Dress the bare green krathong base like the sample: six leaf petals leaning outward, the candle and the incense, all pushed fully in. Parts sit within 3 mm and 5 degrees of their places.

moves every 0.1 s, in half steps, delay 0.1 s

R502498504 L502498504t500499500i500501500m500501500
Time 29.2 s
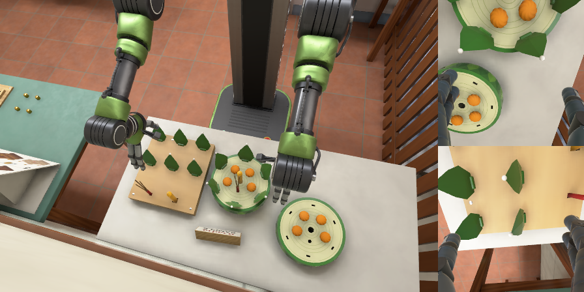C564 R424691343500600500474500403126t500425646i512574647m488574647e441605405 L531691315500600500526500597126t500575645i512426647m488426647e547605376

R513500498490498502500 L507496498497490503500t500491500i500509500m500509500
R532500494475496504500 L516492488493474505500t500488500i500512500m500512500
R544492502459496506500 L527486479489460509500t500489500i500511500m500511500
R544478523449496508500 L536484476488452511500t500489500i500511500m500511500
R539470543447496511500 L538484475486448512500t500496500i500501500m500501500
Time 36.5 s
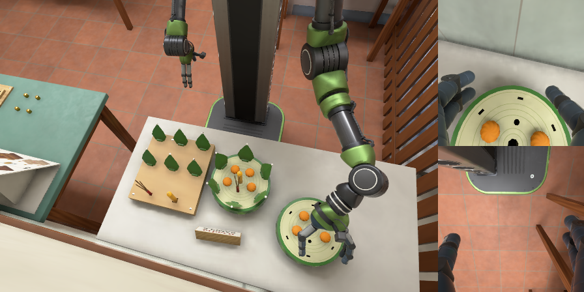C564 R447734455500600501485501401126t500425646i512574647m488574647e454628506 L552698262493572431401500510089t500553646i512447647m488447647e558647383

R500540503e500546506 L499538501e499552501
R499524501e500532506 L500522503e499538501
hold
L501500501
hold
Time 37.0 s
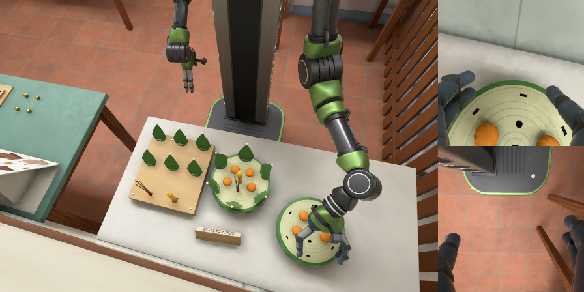C564 R447742455500600501484501401126t500425646i512574647m488574647e454637507 L552706262493572431401500510089t500553646i512447647m488447647e558656383

hold
hold
L497514489
L495530476
L494542462
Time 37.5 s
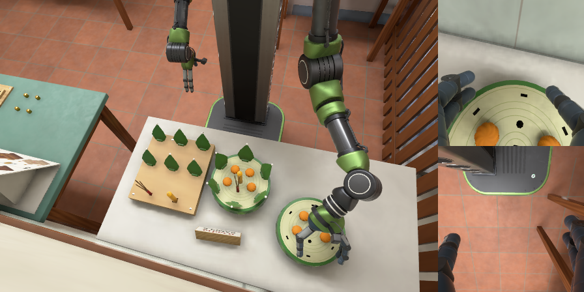C564 R447742455500600501485501401126t500425646i512574647m488574647e454637507 L552706262493572431401500510089t500553646i512447647m488447647e558655382

L494548456
L495542461
L497534470
L501518493
L504506514
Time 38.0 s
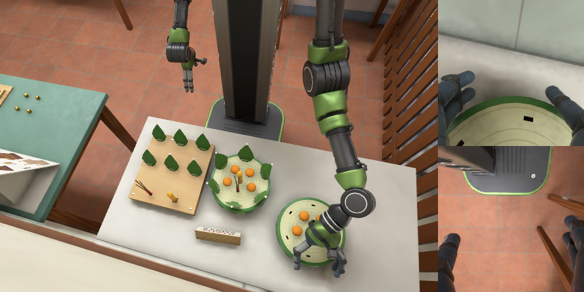C564 R447742455500600501485501401126t500425646i512574647m488574647e454637507 L551715254493572431401500510089t500553646i512447647m488447647e559650371

L508500536
L511498548
L513502557
L514504559
L514504553t500500499
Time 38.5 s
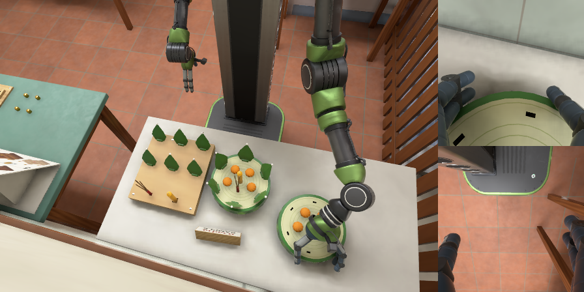C564 R447742455500600501484501401126t500425646i512574647m488574647e454637507 L552716259493572431400500510091t500555646i512447647m488447647e559653377

L512502543t500499499
L506496527
L502486513
L500466503
L500452500
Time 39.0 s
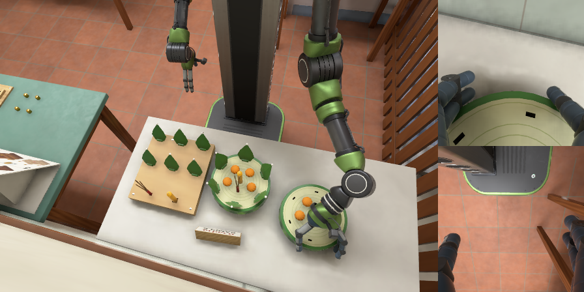C564 R447742455500600501484501401126t500425646i512574647m488574647e454637507 L554716266493572431400500510090t500554645i512447647m488447647e558656385

L500458500t500500501
hold
hold
hold
hold
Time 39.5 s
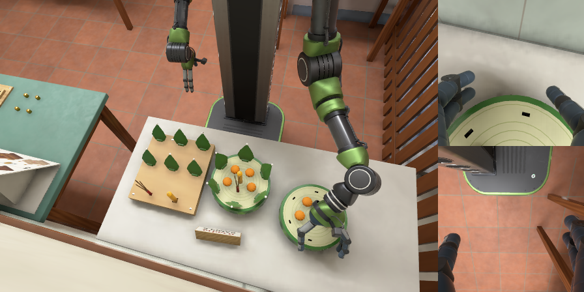C564 R447742455500600501485501401126t500425646i512574647m488574647e454637507 L554709266493572431401500510090t500554646i512447647m488447647e558657386

hold
L471482509501506499500t500497500i500504500m500504500
L439464517506512497500t500489500i500512500m500512500
L402444528508520494500t500489500
L383434534510524492500t500489500i500512500m500512500
L372430541509528490500t500489500i500512500m500512500
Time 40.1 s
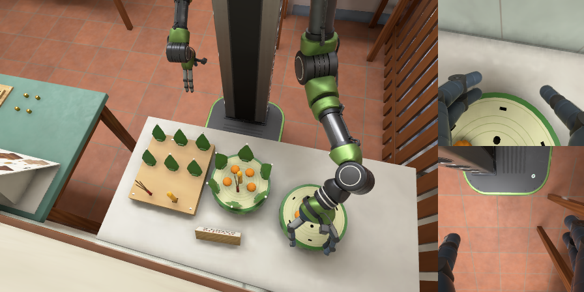C564 R447742455500600501484501401126t500425646i512574647m488574647e454637507 L543703269489574434402502518071t500545646i512457647m488457647e556657387

L369430544509528490500t500488500i500512500m500512500
L368434548509530490500t500488500i500512500m500512500
L370436552509532490500t500488500i500512500m500512500
L370442561508534488500t500497499i500502499m500502499
L373448569506536487500t500487497i500509498m500509498
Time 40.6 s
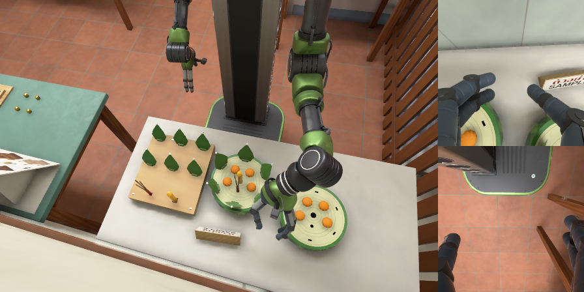C564 R447742455500600501485501401126t500425646i512574647m488574647e454637507 L515689279482580442408508539037t500528646i512474647m488474647e550658389

L377458583505540486500t500497500i500502500m500502500
L382466592503544484500t500488497i500509498m500509498
L386476602499546483500t500500501i500501501m500501501
L392484610498546482500t500494498i500505499m500505499
L398492616496546483500t500487495i500510497m500510497
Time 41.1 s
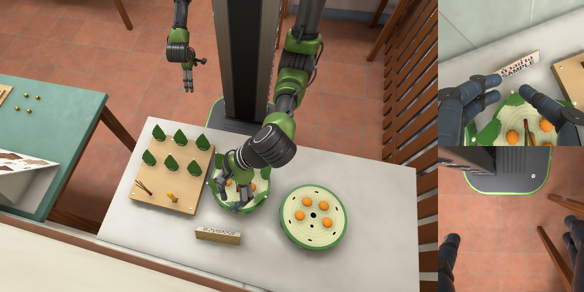C564 R447742455500600501485501401126t500425646i512574647m488574647e454637507 L489681297476583450426517565022t500519644i512480646m488480646e543658390

L403496620496548483500t500503501i500499501m500499501
L407500624495548485500
L410502626495548485500
L413506626495548485500
L413508626495548485500
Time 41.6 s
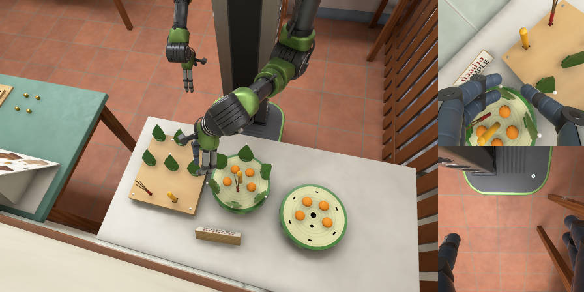C564 R447742455500600501485501401126t500425646i512574647m488574647e454637507 L468681323470585456455528585024t500521645i512480647m488480647e540659397

L415512628495548485500
L416512629495548485500
L416516629495548485500
L416518626495550485500
L414526622495550485500
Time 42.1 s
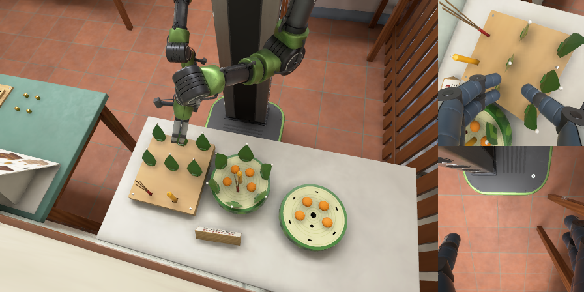C564 R447742455500600501485501401126t500425646i512574647m488574647e454637507 L451684348467587463488535593026t500522645i512479647m488479647e535659402

L417532613496548483500
L430544580496538486500
L448548542500526492500
L474538514
hold
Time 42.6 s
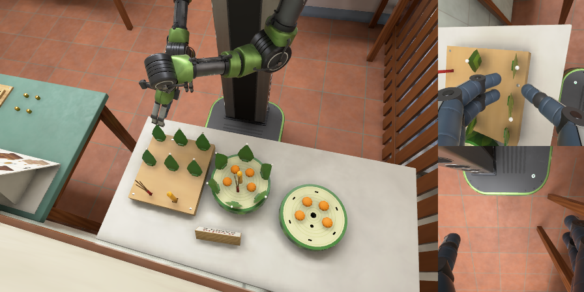C564 R447742455500600501485501401126t500425646i512574647m488574647e454637507 L434692369466589470521538590026t500522645i512479647m488479647e525657404

hold
L503500500500500500500
hold
L500504500
L494522497497500500500
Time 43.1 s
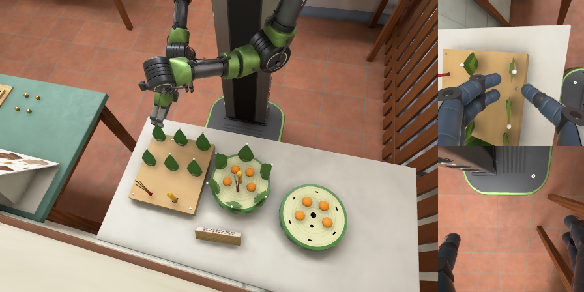C564 R447742455500600501484501401126t500425646i512574647m488574647e454637507 L432694369466590471523537590026t500522645i512479647m488479647e524657403

L487544494494502500500t500497500i500504500m500504500
L479564487494502500500t500496500i500505500m500505500
L475572480t500496500i500505500m500505500
L476566479t500496500i500505500m500505500
L482552481499500501500t500496500i500505500m500505500
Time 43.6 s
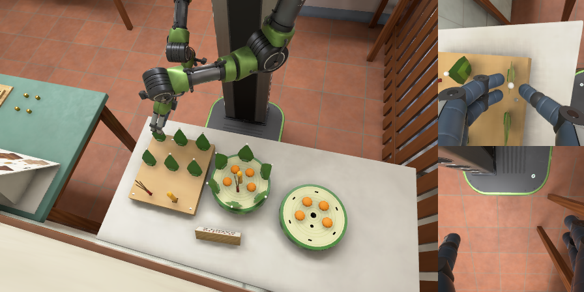C564 R447742455500600501484501401126t500425646i512574647m488574647e454637507 L428705367466589469524540589017t500518645i512484647m488484647e522656403

L491532489t500496500i500505500m500505500
Lt500496501i500505500m500505500
L500502500t500496501i500505500m500505500
Lt500495500i500506500m500506500
Li500503500m500506500
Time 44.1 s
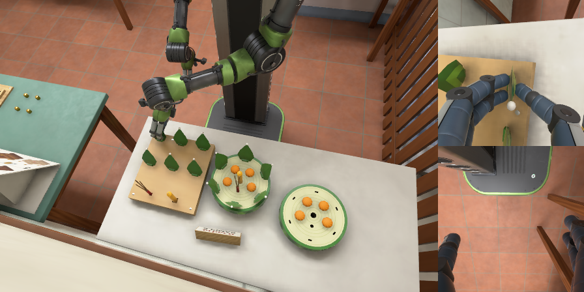C564 R447742455500600501485501401126t500425646i512574647m488574647e454637507 L426711365466589469523540588005t500513646i512490647m488490647e520655402

Lt500494497i500505498m500505498
L501492501t500483491i500513493m500512493
L501484501t500474485i500520489m500520489
L501470501t500473484i500522488m500522488
L501462501
L503456500t500475485
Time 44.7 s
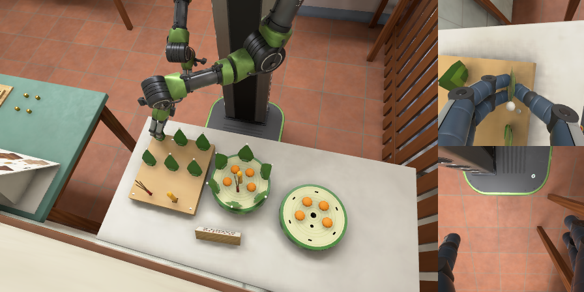C564 R447742455500600501485501401126t500425646i512574647m488574647e454637507 L426708365466589469524540588001t500510645i512492647m488492647e520655402

L503458500
L503470500
hold
hold
hold
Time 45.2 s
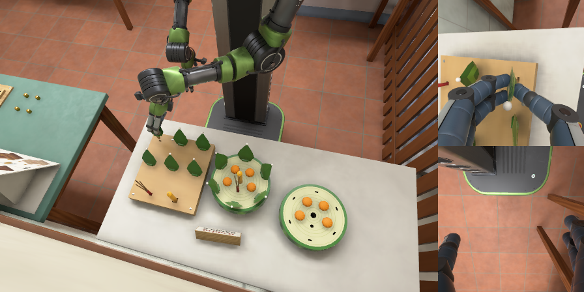C564 R447742455500600501484501401126t500425646i512574647m488574647e454637507 L426701365466589469524540588001t500509644i512492647m488492646e520655401

hold
hold
L503500500
L504500498
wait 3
L514468491500490500500
L527436479499478501500
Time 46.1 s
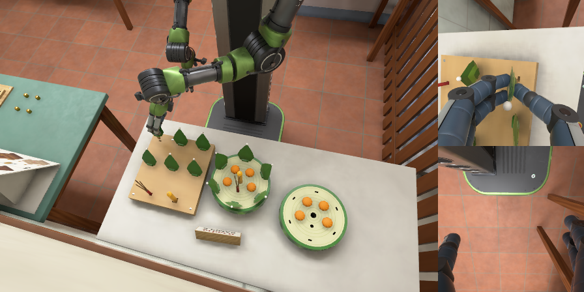C564 R447742455500600501484501401126t500425646i512574647m488574647e454637507 L427701365466589469524540588001t500509644i512492647m488492646e520655401

L550406456497458503500t500476487i500523488m500522488
L572400435499444504500
L588408415499432504500
L595424400499430504500
L598442389499430501500
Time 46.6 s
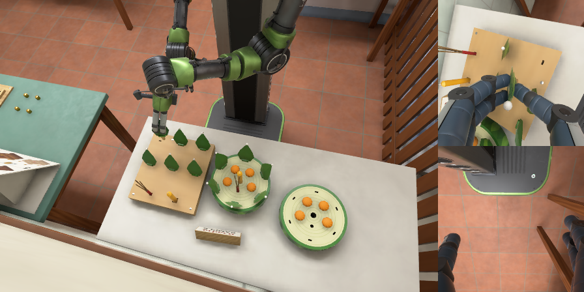C564 R447742455500600501485501401126t500425646i512574647m488574647e454637507 L435686357473588460500541591001t500510644i512492647m488492646e524656400

L597456383497432500500
L597466377499434499500
L598474376499436499500
L601480376499436499500
L604486379500436497500
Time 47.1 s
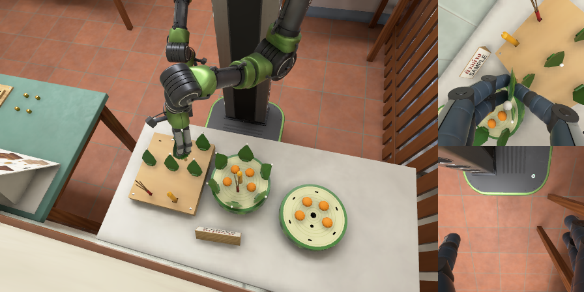C564 R447742455500600501484501401126t500425646i512574647m488574647e454637507 L459675329497587452452541577001t500510644i512492647m488492646e527656394

L607492381500436497500
L612496385500436497500
L619506395500436497500
L627514404499434499500
L635526419499434499500
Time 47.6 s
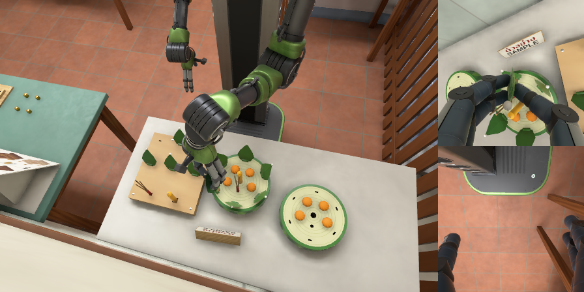C564 R447742455500600501484501401126t500425646i512574647m488574647e454637507 L483673304521588457422542547001t500510644i512492647m488492646e529653384

L640534432499432499500
L643544446499432499500
L645554456499434499500
L643566464497434500500
L632574471497440500500
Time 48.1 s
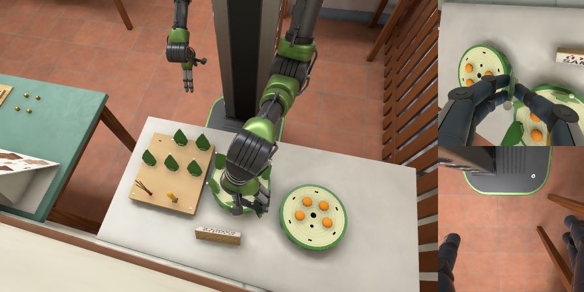C564 R447742455500600501485501401126t500425646i512574647m488574647e454637507 L513681289540588473409542503001t500510644i512492647m488492646e537653379

L597580482497456500500
L556576491499474499500
L521554500
hold
L500506503
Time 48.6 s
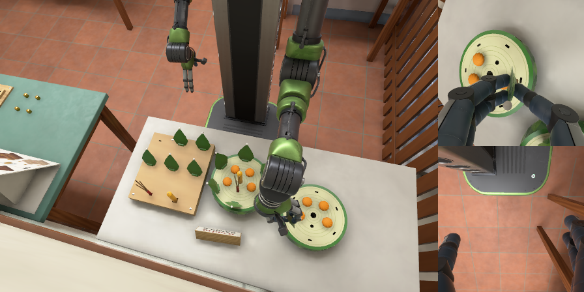C564 R447742455500600501484501401126t500425646i512574647m488574647e454637507 L532697285547587486413542475001t500510644i512492647m488492646e543654380

hold
hold
hold
Lt500477488i500523487
L499498501
L497498503
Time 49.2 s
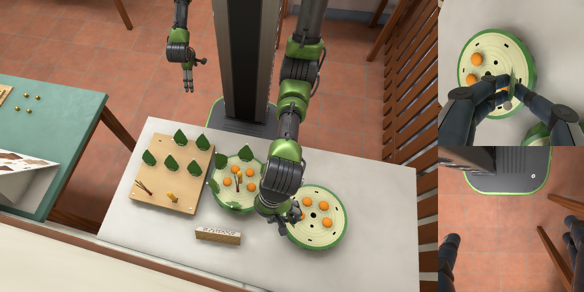C564 R447742455500600501485501401126t500425646i512574647m488574647e454637507 L532698286547587486413542475001t500510645i512492647m488492646e543655381

hold
hold
hold
L501510501500502503500
L501520501502506504500
L503524503
